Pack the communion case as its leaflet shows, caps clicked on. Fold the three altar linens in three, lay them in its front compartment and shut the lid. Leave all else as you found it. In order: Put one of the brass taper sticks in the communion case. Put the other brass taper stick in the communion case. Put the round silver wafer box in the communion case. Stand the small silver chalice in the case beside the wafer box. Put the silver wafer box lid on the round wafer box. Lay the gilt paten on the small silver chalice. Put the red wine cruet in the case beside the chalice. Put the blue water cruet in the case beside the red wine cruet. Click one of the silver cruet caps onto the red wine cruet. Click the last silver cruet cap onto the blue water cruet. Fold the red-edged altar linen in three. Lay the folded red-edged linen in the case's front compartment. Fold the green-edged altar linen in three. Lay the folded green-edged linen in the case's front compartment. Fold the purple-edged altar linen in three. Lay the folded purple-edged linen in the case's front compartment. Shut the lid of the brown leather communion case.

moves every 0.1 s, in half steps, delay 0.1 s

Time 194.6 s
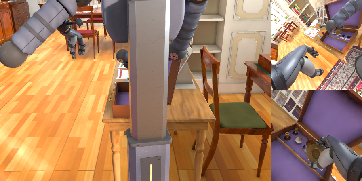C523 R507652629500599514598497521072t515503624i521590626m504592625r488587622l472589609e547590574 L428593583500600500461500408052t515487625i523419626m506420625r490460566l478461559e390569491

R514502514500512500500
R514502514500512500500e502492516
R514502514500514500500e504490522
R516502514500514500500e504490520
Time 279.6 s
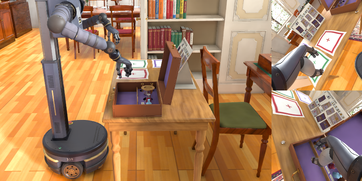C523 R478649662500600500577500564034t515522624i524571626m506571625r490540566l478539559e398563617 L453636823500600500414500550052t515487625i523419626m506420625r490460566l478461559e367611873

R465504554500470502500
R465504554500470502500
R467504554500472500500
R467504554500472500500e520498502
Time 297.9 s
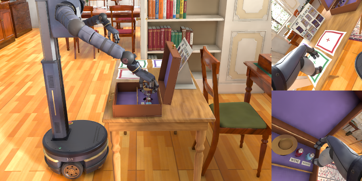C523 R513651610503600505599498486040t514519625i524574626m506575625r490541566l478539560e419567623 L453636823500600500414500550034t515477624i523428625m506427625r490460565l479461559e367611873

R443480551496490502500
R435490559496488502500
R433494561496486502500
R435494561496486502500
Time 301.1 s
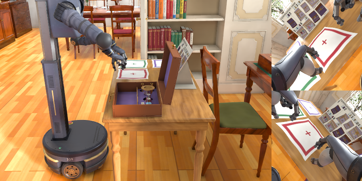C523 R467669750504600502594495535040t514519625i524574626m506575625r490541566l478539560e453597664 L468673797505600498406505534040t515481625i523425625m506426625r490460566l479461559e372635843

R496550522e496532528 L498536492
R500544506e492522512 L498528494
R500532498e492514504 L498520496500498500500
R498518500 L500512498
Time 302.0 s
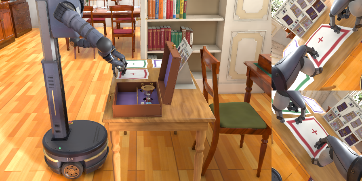C523 R466680753504600502594495535040t514519625i524574626m506575625r490541566l478539560e451603668 L468681796505600498406505533040t515481625i523425625m506426625r490460566l479461559e371635840

hold
L498498502
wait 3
R500504500 L502502500
R500510500 L502508500
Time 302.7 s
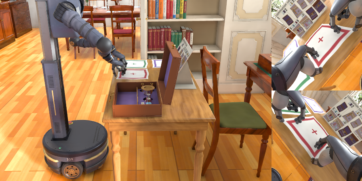C523 R466680753504600502594495535040t514519625i524574626m506575625r490541566l478539560e451603668 L467681796505600498406505533040t515481625i523425625m506426625r490460566l479461559e371635840

R500514500 L502512500
R500516500 L500512500
R500514500
R500506500
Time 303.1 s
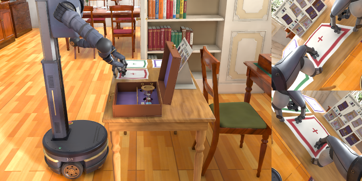C523 R466683753504600502594495535040t514519625i524574626m506575625r490541566l478539560e450605669 L468683796505600498406505533040t515481625i523425625m506426625r490460566l479461559e371635840

R500504500
Rt501500500 L502502500
L502504500
L500504500
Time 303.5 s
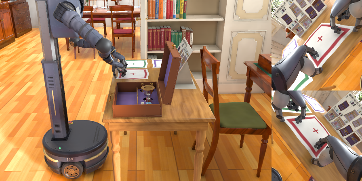C523 R466683753504600502594495535040t514519625i524574626m506575625r490541566l478539560e451605669 L468683796505600498406505533040t515481625i523425625m506426625r490460566l479461559e371635840

R500504500500500498500
Rt502501499 L500504500
Lt501500500
hold
Rt503501500
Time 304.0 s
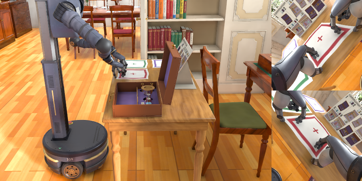C523 R466683753505600502593495535040t514519624i524574626m506575625r490541566l478539560e450605669 L468683796505600499406505533040t515481624i523425625m506426625r490460566l479461559e371636840

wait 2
R502504500500500502500t503501501 L500506500
R502506500498500504500 L500506500502500504500
R502506500498500504500 L500508500502500506500
R502506500498500506500 L502508500502500506500
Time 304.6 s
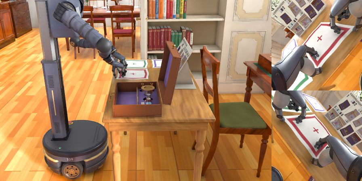C523 R466683753502600501593498535040t515519624i524574626m506575625r490541566l478539560e451604669 L468683796502600499406502533040t514480624i523425625m506426625r490460566l479461559e372636840

L502508500502500506500
Lt502501500
Lt502500500m500499500
R498506500i500501500 L498506502
Rt501501500 Li501500500
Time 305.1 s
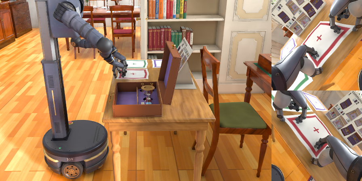C523 R467684753500600501594499535040t516520624i523574626m506575625r490541566l478539560e451604669 L468684796500600500406500533040t516481624i524426625m506426625r490460566l479461559e374636840

hold
Li501500501m500499501
R500506500i501501499
hold
Rt500505500i500495500m500495500 Lt499495500i500506500m500505500
Ri500497501
Ri500496501m500495500 Li500507500m500506500
Rt500506500i500495500m500495500 Lt499496500i500506500m500505500
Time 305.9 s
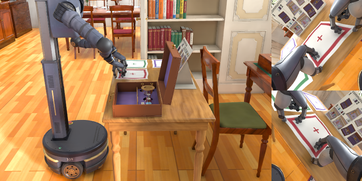C523 R466683753500600501593500535035t515520625i524571626m506570625r490541566l478539560e451604669 L468683796501600500406501533031t515476624i524431626m506431625r490460566l479461559e374636840

Ri500494500m500495500 Li500507500m500505500
Rt500506500i499493500m500495500 L498508502t500496500i500507499m500506500
Rt500507500i500494500m500495500 L498510502t500496500i500507499m500505500
Rt500508499i500493499m500495500 Lt500496500i499507500m500506500
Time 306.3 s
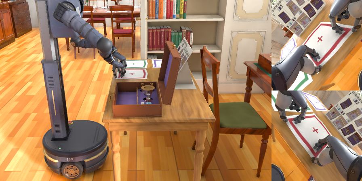C523 R466683753500600501593500536026t514523625i524565626m506563625r490541566l478539560e451604669 L468684795501600500406501533020t515473624i524438625m506438625r490460566l479461559e374636839

Rt501509499i500493499m500495500 Lt500495500m500505500
Rt501509499i500494500m500495500 Lt500495500i500506500m500506500
Ri500496500m500495500 Lt500495500i500507500m500506500
Rt500508499i500495500m500495500 Lt500495500i500507500m500506500
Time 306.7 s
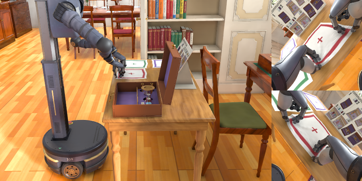C523 R466683753500600501593500536015t515527625i524557626m506557625r490541566l478539560e451604669 L468683795501600500406501533008t515468625i524445626m506445626r490460566l479461559e374636839

Rt500509499i500494500m500495500 Lt500494500i500507499m500506500
Rt500509499m500495500 Lt500494500i500507498m500506499
R502506498t500508499i499494499m500494499 Lt500494500m500505500
Rt500506500i499495499m500495500 Lt500493499
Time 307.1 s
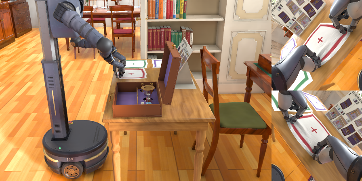C523 R466683753500600501593500535001t515534625i524550625m506551625r490541566l478539560e451604669 L468683796500600500406500533000t516463625i524452625m507451626r490460566l479461559e374636839

Rt500506500m500496500 L500510502t499492499m500501499
R502508498t500507499 Lt500489497i498504499m499505498
Rt500509499 L500508502t501479492i497508497m499510495r500500498l500500498
R502508498t500510499 Lt503470486i495513494m498515491r500500497
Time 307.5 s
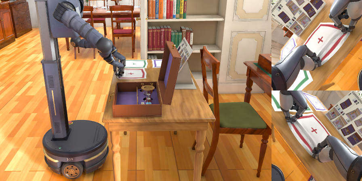C523 R466683753500600501593499536000t514536626i524548625m507549626r490541566l478539560e451604669 L468683796500600500406500533000t516461625i523455624m507451626r490460565l479461559e374636839

R504506498 L500510502t503469485m497516491r500500497l501500497
Rm499497499 Li496511494r500500497
Rt502517494i498495498m499492496r500500499l501500499 Li497513494r500500497l501499498
Rt503527489i497490496m498487493r500500497l501500497 Lr500500497l500500498
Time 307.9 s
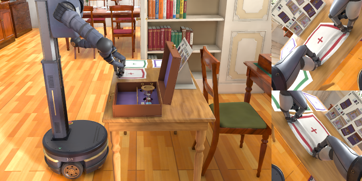C523 R466683753500600501593499535000t515539626i523547625m507549626r490541565l479539560e451604669 L468683795500600500406500533000t515461625i522454624m507452626r490460561l479461556e374636839

Rt504533484i496487494m498484490 Lr500500497l500500498
R500508498r500500497l501500497 Ll500500498
Rr500500497l501500497 L500508504r500499497l500499498
Ll500499498
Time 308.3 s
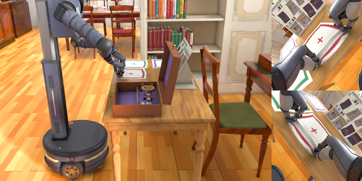C523 R466683753501600501593499536000t514541625i522546624m506549626r490541561l479539556e451604669 L468683795500600500406500533000t515461625i522454624m507452626r490460558l479460553e374636839

Ri497488494r500500497l500500498
Rl500500498 Lr499499499l500499499
Rr500501497
R500508496l500501498 Lr499499499l500499499
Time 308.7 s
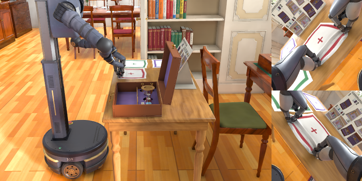C523 R467683753501600501593499536000t515544624i524546624m505548626r491541558l479539553e451604669 L468683795500600500406500533000t515461625i522454624m507452626r490458556l478459551e374636839

R500510496i495488494 L500510504r500498499
Rr499501499
Rl500501499 L500508504
Rr499501499
Ri496485493r500501499l500501499
Rr500501499
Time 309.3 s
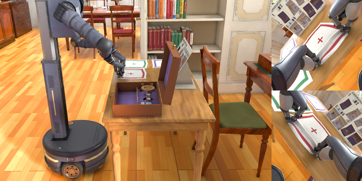C523 R467683753501600501593499536000t515545624i523549625m505548626r490543556l478541551e451604669 L468683795500600500406500533000t515461625i522454624m507452626r490457556l478458551e374636839

L500510504
hold
R500508496
L500508504
R500510496
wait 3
R502502496 L502500504
R504492496 L504492504
R506484498 L506484502
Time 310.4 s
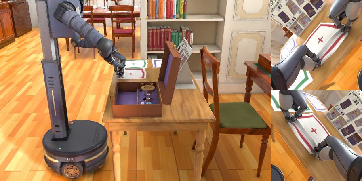C523 R467683753500600500594500535000t515545624i523549625m505547626r490543556l478541551e451604669 L468683796500600500406500533000t515461625i522454624m507452626r490457556l478458551e374636840

R504480500t504526487 L504480500
R504480500 L504478500
R504480500m499487492 L504480500
R504480500 L506480500
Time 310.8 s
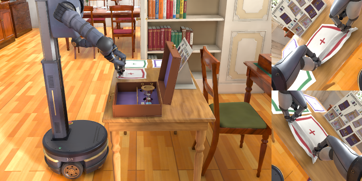C523 R468678753500600501594499535000t515546624i523549625m505545625r490543556l478541551e452602668 L469678796500600500406500533000t515461625i522454624m507452626r490457556l478458551e376636840

R504482500 L504482500
R502488500 L502490500
Rt500497501i501501500m501505501r500500502l500500502
Rr500499505l501499504 L500500500
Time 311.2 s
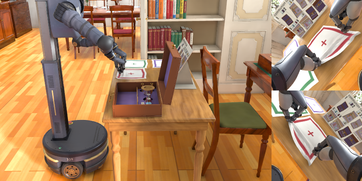C523 R468676753500600501594500535000t515545624i523550626m506546625r490543556l478541551e453601667 L470676796500600500406500533000t515461625i522454624m507452626r490457556l478458551e377636840

Rt500499500m500504500r500498507l501498506
Rt500511495i498493497m499496497r500499504l501499504
Rt500512495r500501497l500501498
Rt501507497i498495498m500498499r500500497l501501498
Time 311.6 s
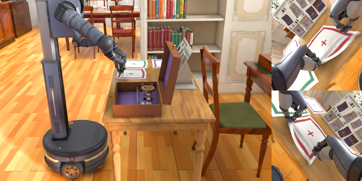C523 R468676753500600501594500535000t516547623i525551625m505548624r490542561l479540555e453601667 L470676796500600500406500533000t515461625i522454624m507452626r490457556l478458551e377636840

Rt501500500i499498500m500502501r500500497l500501498
Rr500501498l500500498
Rt500499499i499498499r500501500l500500499
Rr500500502l500499502
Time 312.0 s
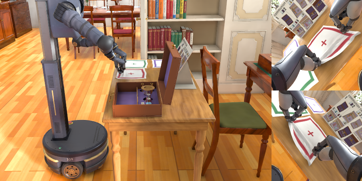C523 R468676753500600501594500535000t516545623i525551626m505549625r490542558l478541553e453601667 L470676796500600500406500533000t515461625i522454624m507452626r490457556l478458551e377636840

Rr500499503
Rt501501499
Rm499501501
Rt500497500i501502500m499505501r500500501l501500501
R500502500t500485502i502513502m500516502r500500502l501500502
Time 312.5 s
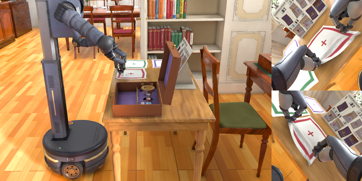C523 R468676753500600501594500535000t516544622i524552626m505549625r490541561l478540555e453601668 L470676796500600500406500533000t515461625i522454624m507452626r490457556l478458551e377636840

Rt500475501i502520501m499525502r500498503l500500502e506494504
Rt500477501i500521500m501520500r500498504
Rm501512499r500499503l500500502
Ri498506499
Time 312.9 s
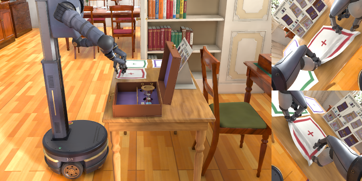C523 R469676753500600500594499535038t516520624i526573626m505573626r490539565l478540557e453600668 L470676796500600500406500533000t515461625i522454624m507452626r490457556l478458551e377637840

R500500500r500501501
Rl500499501
Rt500501501
Rt499501501i500499500m501499500
R500502502
